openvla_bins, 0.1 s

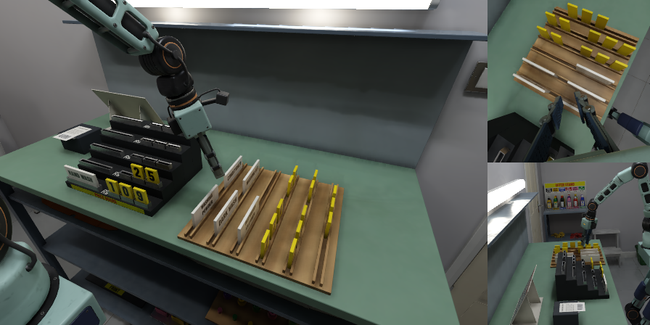R -73 9 636, 29 75 59, 33 50 -80, 30. Base. Camera 505, 1 -85 -53

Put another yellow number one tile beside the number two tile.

145 132 124 127 115 122 55 128 128 128
